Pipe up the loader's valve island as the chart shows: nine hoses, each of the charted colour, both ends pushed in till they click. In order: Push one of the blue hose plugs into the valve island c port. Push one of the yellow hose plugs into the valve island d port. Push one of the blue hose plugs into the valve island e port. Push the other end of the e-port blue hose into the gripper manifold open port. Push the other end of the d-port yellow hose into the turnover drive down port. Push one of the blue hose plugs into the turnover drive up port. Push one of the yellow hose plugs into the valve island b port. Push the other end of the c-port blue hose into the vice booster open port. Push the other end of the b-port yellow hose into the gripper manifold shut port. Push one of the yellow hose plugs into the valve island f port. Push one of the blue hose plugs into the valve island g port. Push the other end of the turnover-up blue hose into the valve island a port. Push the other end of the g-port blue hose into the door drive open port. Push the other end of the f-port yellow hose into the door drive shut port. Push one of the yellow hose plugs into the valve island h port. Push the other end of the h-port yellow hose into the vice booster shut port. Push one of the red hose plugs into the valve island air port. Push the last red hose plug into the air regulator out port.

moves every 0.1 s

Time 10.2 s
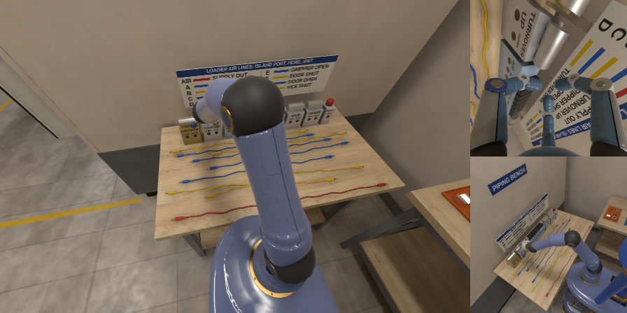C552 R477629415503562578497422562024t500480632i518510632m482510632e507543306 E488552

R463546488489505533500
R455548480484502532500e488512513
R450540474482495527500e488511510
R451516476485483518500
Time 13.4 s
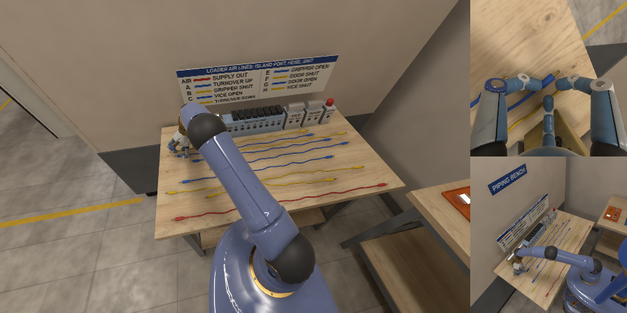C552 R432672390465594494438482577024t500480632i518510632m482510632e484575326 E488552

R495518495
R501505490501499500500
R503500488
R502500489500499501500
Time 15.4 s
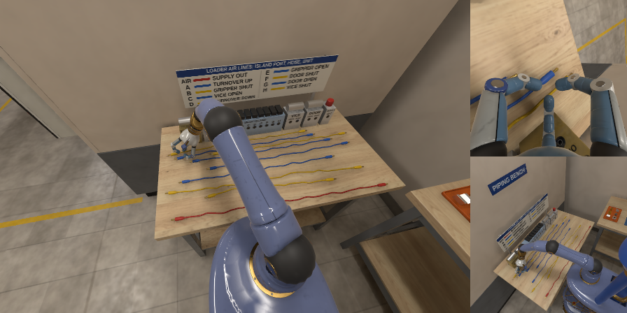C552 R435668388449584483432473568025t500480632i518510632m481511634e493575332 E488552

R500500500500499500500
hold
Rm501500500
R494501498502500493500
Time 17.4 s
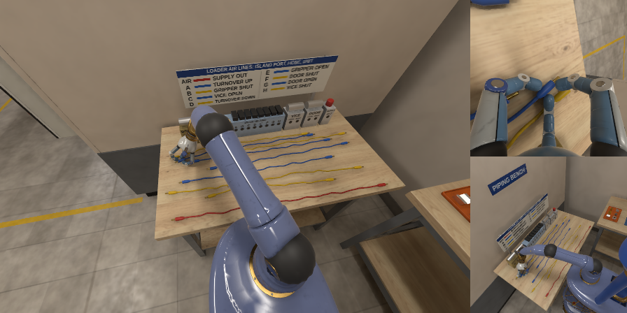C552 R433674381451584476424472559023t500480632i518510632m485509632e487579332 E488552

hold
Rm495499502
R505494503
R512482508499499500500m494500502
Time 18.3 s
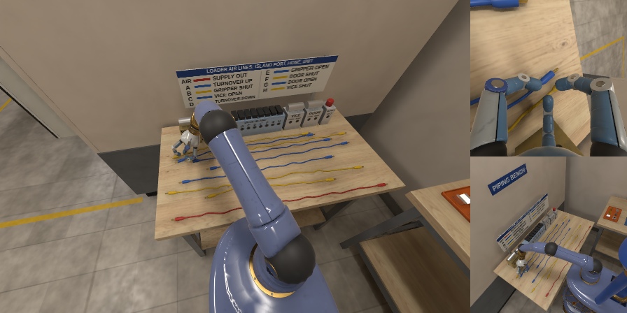C552 R437668384451584475424473559025t500480632i518510632m482510633e490577332 E488552

R493501496505500491500
R487504493509501482500
R488512493508501485500
R495520496505501491500
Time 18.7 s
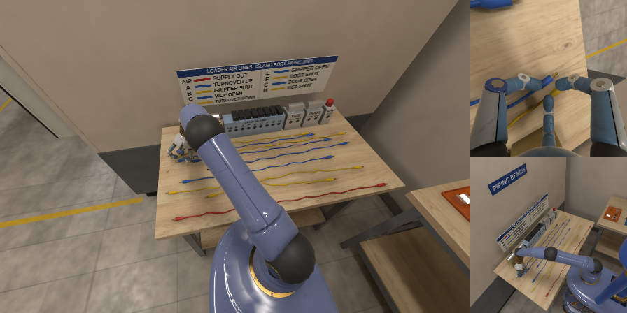C552 R434671383466593483420481557024t500480632i518510632m482510633e482577326 E488552

R501515494
R504505488
R507500485
R506500487500499501500e505488496
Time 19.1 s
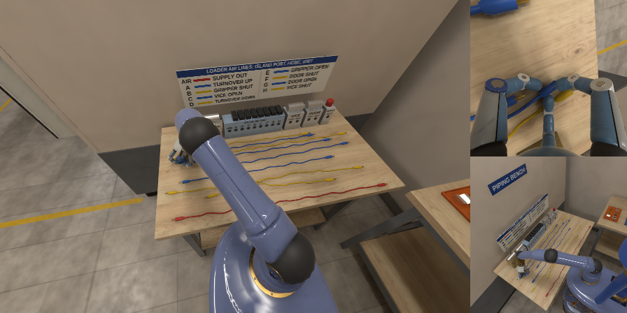C552 R434675379469594485420482558024t500480632i518510632m483510633e480575322 E488552

R503500493497495505500e511497507
R502499499493492510500
R501500503492490512500
R500500503493490513500
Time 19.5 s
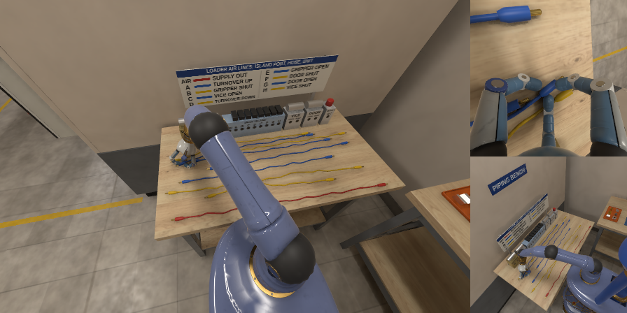C552 R436675377460588475417477550024t500480632i518510632m483509632e485576328 E488552

R499501502495494509500
R499501502
Rm498502502
hold
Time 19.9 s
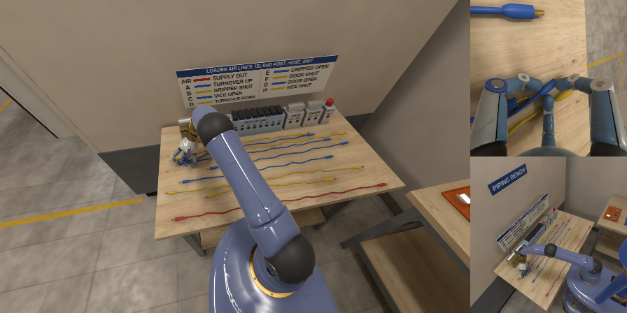C552 R436674377455584470416472547023t500480632i518510632m485508631e488579332 E488552

hold
Rm497503502
Rm496503503
R499495500
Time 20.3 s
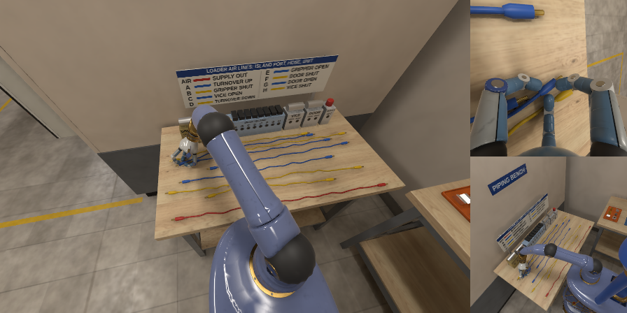C552 R436674377455584470416472547023t500480632i518510632m485509632e488579332 E488552

R499488500t500499500i501501500m494503503
R497488502504497495500t500493500i505503500m492504501
R496492504511494489500t500489501i509505500m491504499
R495496505514492485500i508505500m494503498
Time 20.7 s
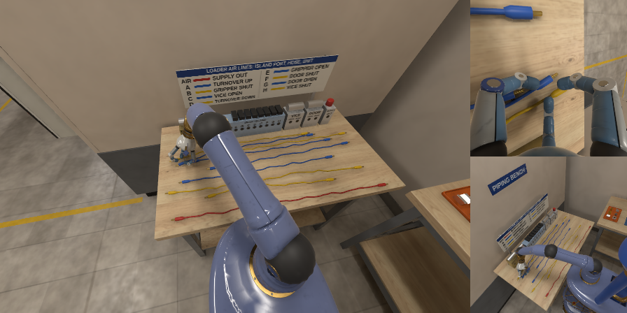C552 R435671378460587472414475543033t500476633i520512632m478513634e485576328 E488552

R495496505515492484500t500495500
R495497505516492484500
R494497505516492484500
R494498505516491483500e469510471
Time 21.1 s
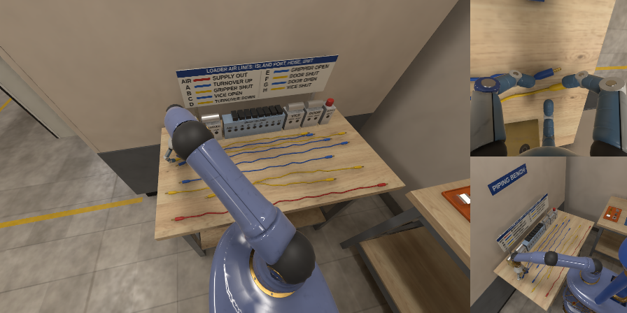C552 R433669381484598490405487528046t500469633i527516632m473515633e475576319 E488552

R495498505516491483500e466515467
R494497505516492484500e467519467
R495497505516492484500e470522468
R496503504512494489500e477521476
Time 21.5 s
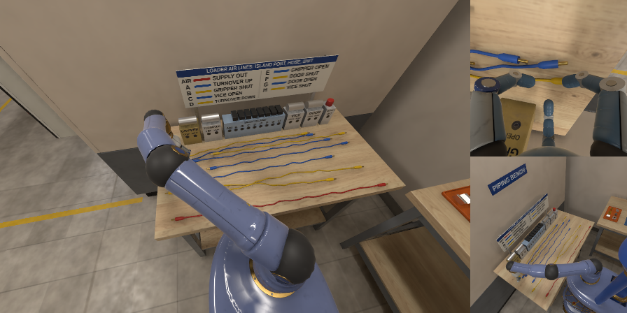C552 R432668384510598515401508513046t500469633i527516632m473515632e462583305 E488552

R498511501e486517487
R501515501e492514495
R501515501501500499500e496511499
R499511504
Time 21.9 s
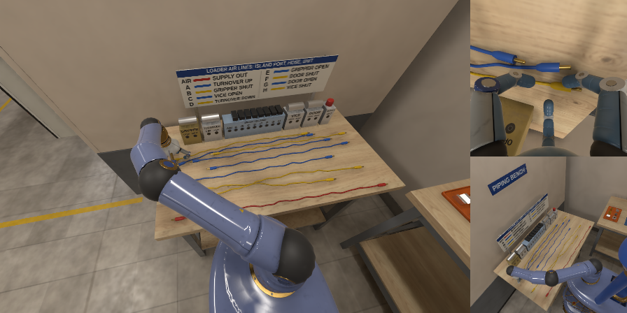C552 R431673384514597520401512512046t500469633i527516632m473515632e458590302 E488552

R499505511
R498501515
R498500516
R498499515
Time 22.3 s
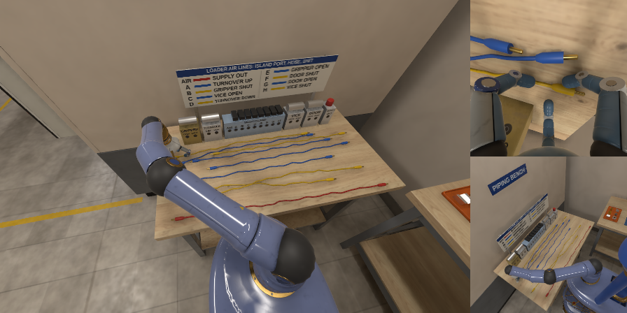C552 R430675390515597520401512512046t500469633i527516632m473515632e459595308 E488552

R498499515
R499492510
R500481502500500501500i499500500m501500500
R503481494496503506500t500506500i494497500m506497500
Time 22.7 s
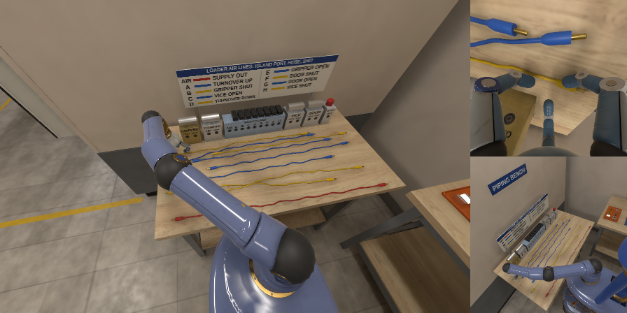C552 R430671394514597520401512512046t500469633i527516632m473515632e461596312 E488552

R507490490489507512500t500511500i491494500m509495500
R509497489486510515500t500507500i494496500m504497500
R509498489485510516500t500504500i496497500m504497500
R509497488485510516500t500502500i497499500m503498500
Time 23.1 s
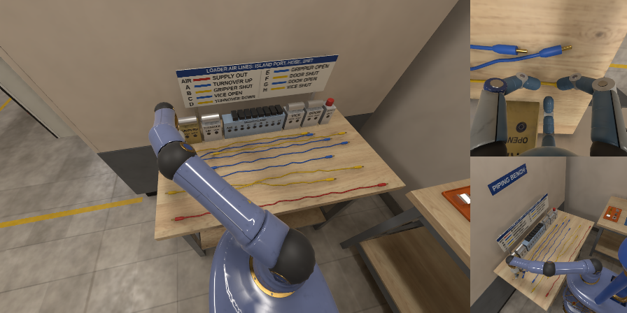C552 R433668389495600501403495524030t500477633i519511632m480511633e466586315 E488552

R510498489485511516500i498499500
R510499488485510516500t500501498i496498498m504498498
R510499488485510517500t500499500i500499500m501500500
R510499488485510517500t500501499i498499499m502499499
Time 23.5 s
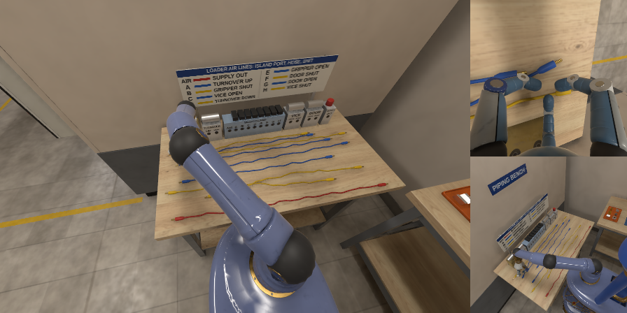C552 R436668383470594483411479541023t500479632i516509632m484509632e474580321 E488552

R509499489485510516500t500504498i495497497m505497497
R507499492489507512500t500501501i501501501m499500501
Rt500500501
Rm497502502
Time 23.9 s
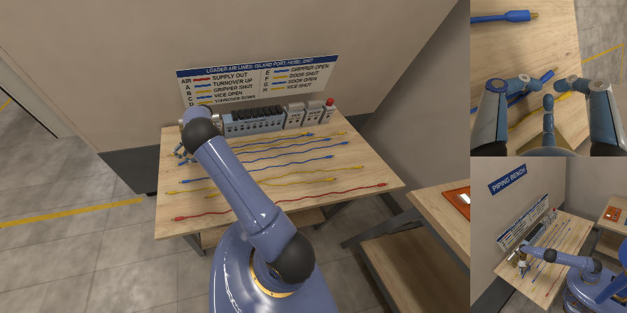C552 R438667379453584473420472553021t500481632i516509632m484509632e480577325 E488552

hold
hold
R495510496499501500500
R488524492499502499500
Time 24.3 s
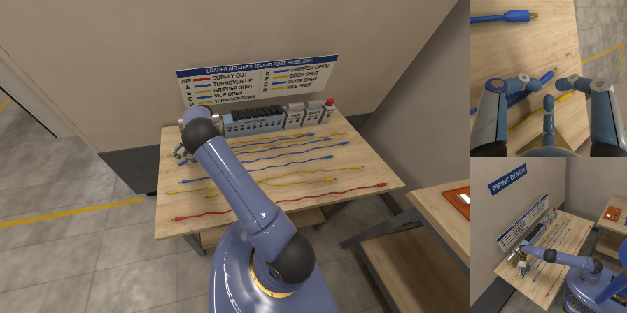C552 R437669379453584473420473554024t500480632i517510633m483510633e480578325 E488552

R488522493
hold
hold
R501500500
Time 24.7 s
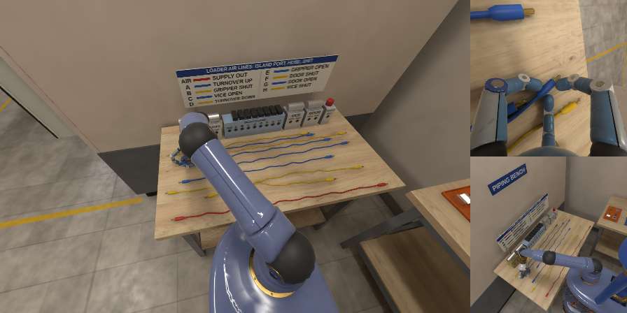C552 R434675377453584473421473555024t500480632i517510633m483510633e478581325 E488552

hold
R500502500
R500504500500498500500t500501500i499499500m501499500
R500504500t500505500i496497500m504498500
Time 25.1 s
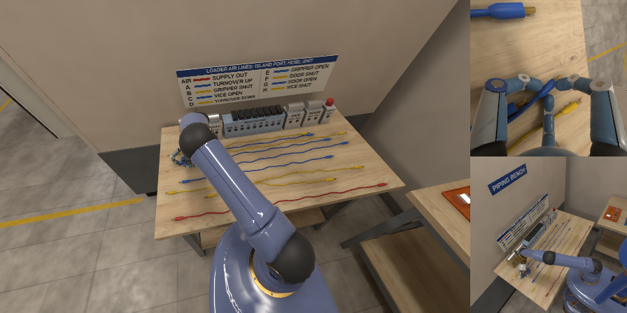C552 R435675377453584473421473555023t500480632i517510633m484510632e478582325 E488552

R499504499499499500500
Rt500504501i495498500m503497501
Rt500499500i500501500m503497500
Rm503497500
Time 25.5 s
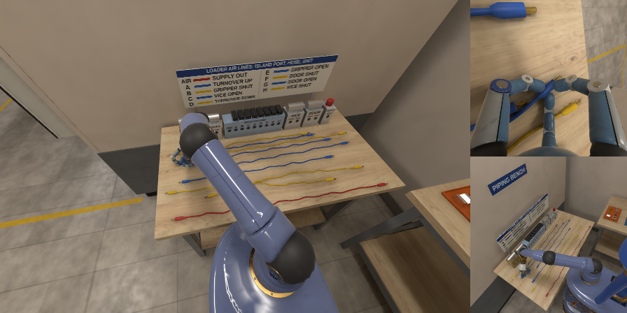C552 R434675377453584472420473553016t500485633i515509633m488508633e478582326 E488552

R500503500t500503498i495497497m504497497
R500499499498500503500m502497497
R500492500496500506500
R500484500495500509500i498498499m503496497
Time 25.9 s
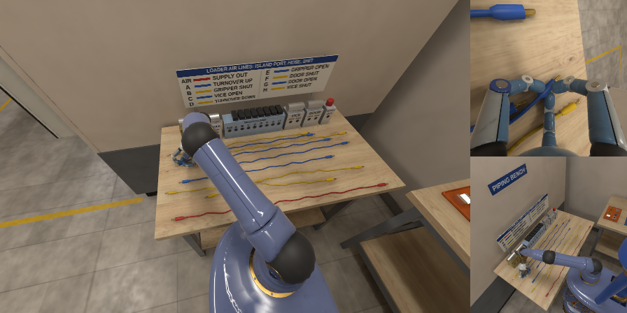C552 R434674377450581470421471554012t500485632i511506630m488508632e479582327 E488552

R501479501494500511500t500504498i499499500m505495496
R501484501495500508500t500505498i498499500m506495496
Rt500505497i498499500m507494495
R500498500t500506497i497498499m507494494
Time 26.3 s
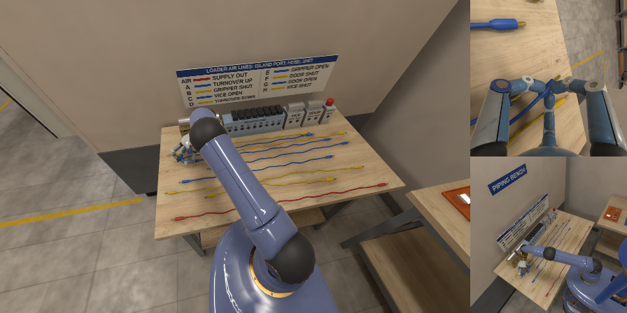C552 R434668377442573465424467556011t500486632i510506630m488508633e483581330 E488552

Rt500506496m508493493
R501499499500500501500i496498498m509492492
R504485497497507504500t500507495i496498498
R508465494492517508500t500508495m510491491
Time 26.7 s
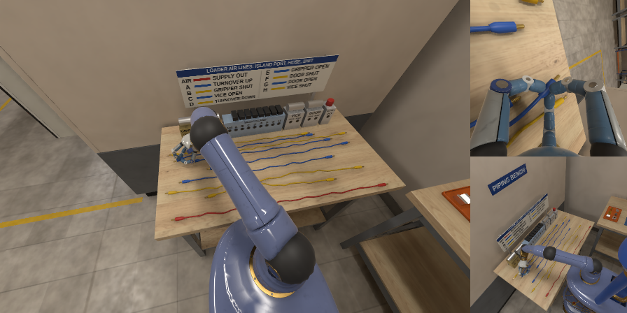C552 R435665376438571466428466560010t500486632i509505630m489508633e485578329 E488552

R513457494491522510500t500508494i496498498m511490490
R517462496491524509500t500509494m511490489
R520469499492525509500i495497498m512489488
R523473500493526509500t500510493
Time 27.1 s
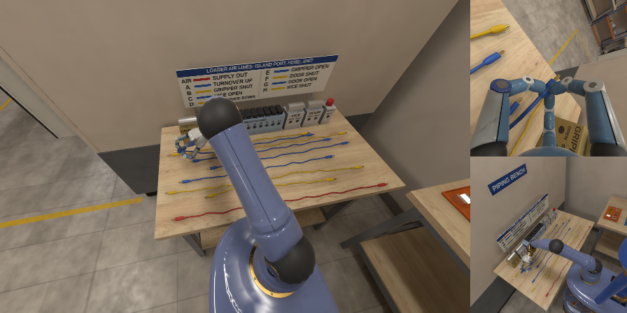C552 R442648375419557485460466585010t500486632i509505629m489508633e494561322 E488552

R525476501494526508500i494497498m513488487
R526479502495526508500t500511492i494496497m514488486
R528482503496526508500m514487485
R529484504497527507500t500512491i493496497m515487485
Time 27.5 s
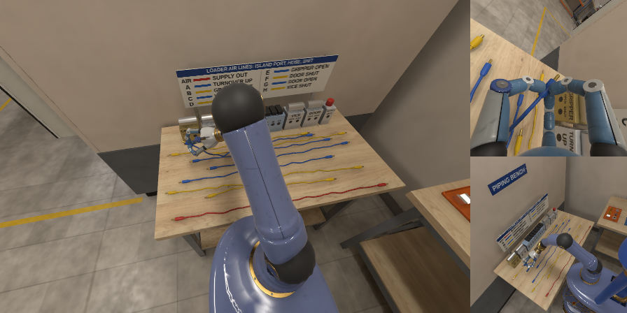C552 R451639377413547511496470595010t500486632i509505629m489508633e503549314 E488552

R531486506497527506500t500513490i492496496m515486483
R533488506497527506500m516486483
R535490507498527506500t500514490i492495496m516485482
R537491509498528505500t500514489i492495496m517485481
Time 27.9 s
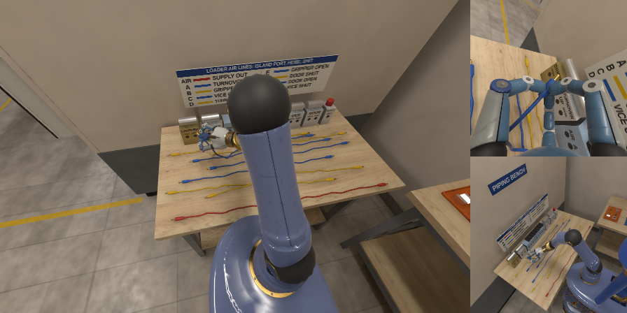C552 R467633381422539548543477587009t500486632i508505629m488508633e510541305 E488552

R539494511498528505500t500515488m518484480
R542496513498528505500m518484479e503493488
R547500516497527504500t499516487i493496498m519484478
R551504519496525503500
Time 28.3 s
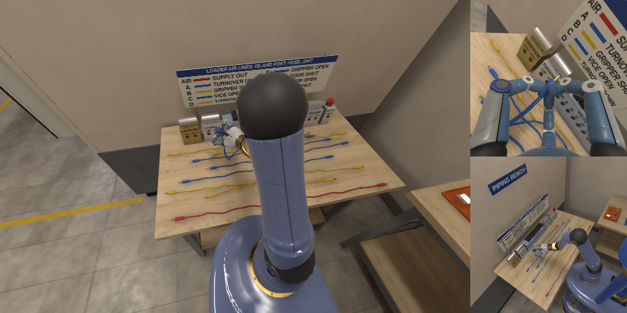C552 R487631387445536575576485563008t500486633i507504628m488507633e513538300 E488552

R552510523495517501500i495497499
R551516526493508499500t499515488i495497500m518484479
R547523529491502498500t499513489i499499502m515486482e505516533
R542529530489500497500t499511491i501500504m513487485e503521538
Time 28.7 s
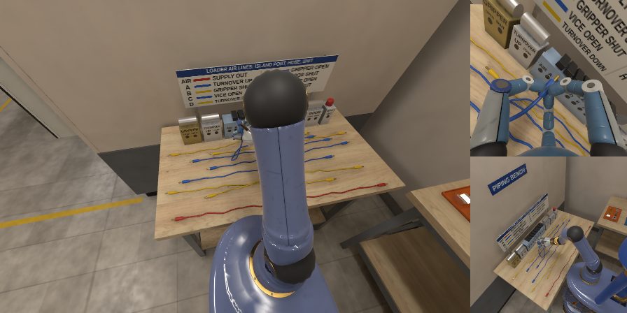C552 R507636397457542580585490551008t500486633i507504628m488507633e515542310 E488552

R534537531487500497500t499512490m514486483e503526540
R525542530486500497500t499514489m516485481e502530539
R515541526487500497500t499515487i498499501m518485479
R505534519490501497500i497498500
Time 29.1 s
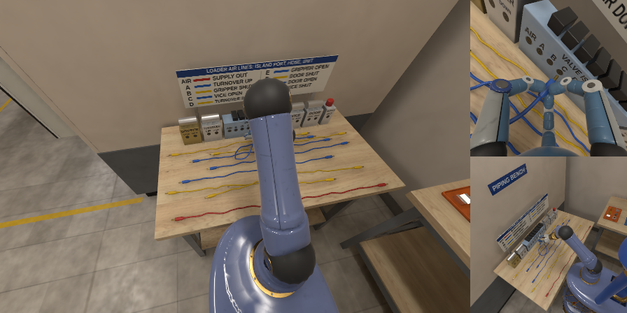C552 R521656411459561568584498554009t500486633i508504630m488507633e516555327 E488552

R500521511494501498500
R499508504t499515488i498498501m517485479
Rt499512490i500500502m515486482
Rt499511491i501500502m513487485
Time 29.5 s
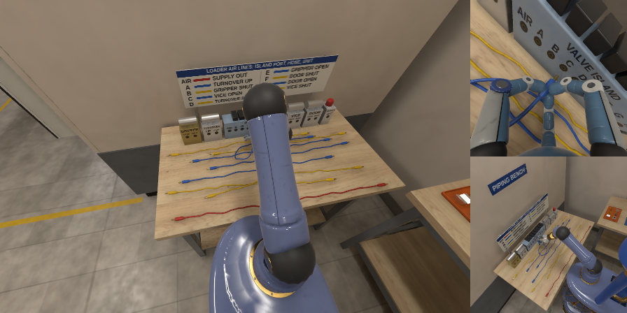C552 R521662414460565565585499553009t500486633i508504630m488507633e516559330 E488552

Rt499511491
Rt499512490m514487484
Rt499512490
hold
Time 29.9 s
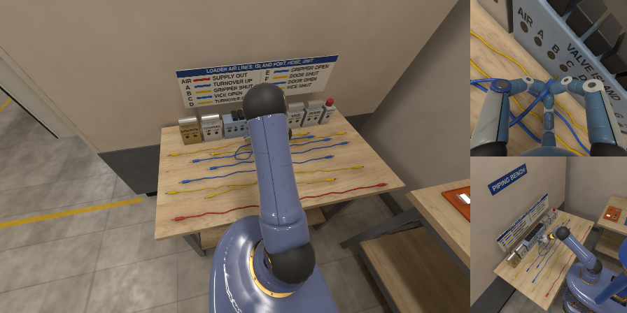C552 R521662414460565565585499553010t500486632i509505630m488507633e516559330 E488552

Rt499512490i499500501m515486483
hold
R500499501
R498499508
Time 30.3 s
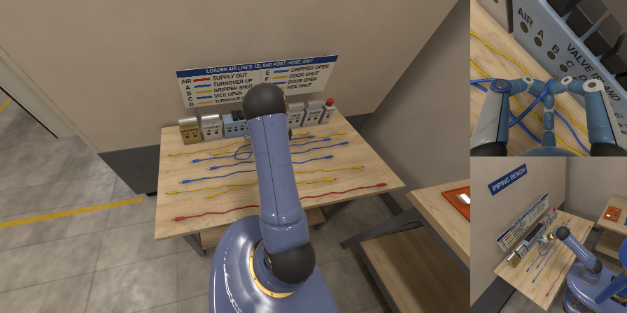C552 R521662414460565565585499553010t500486632i509505630m488507633e516559330 E488552

R497500514
R497500511
hold
hold
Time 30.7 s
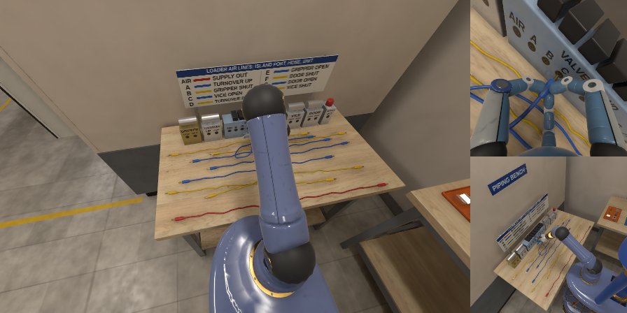C552 R520662418460565565585499553010t500486632i509505630m488507633e516560331 E488552

hold
R500500501
R500500502
R500500505
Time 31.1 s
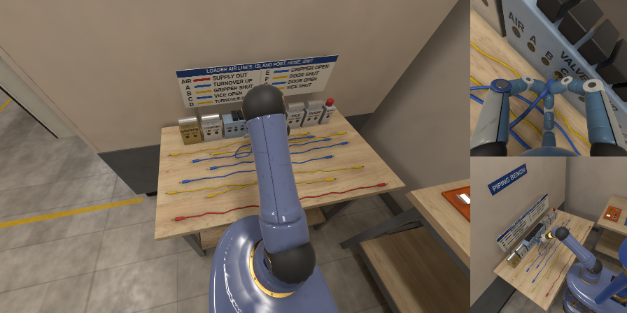C552 R520662418460565565585499553010t500486632i509505630m488507633e516560332 E488552

R499500506
R499500504
hold
R500500501t499514489i498499501m517485480
Rt499515488i496498500m518484478
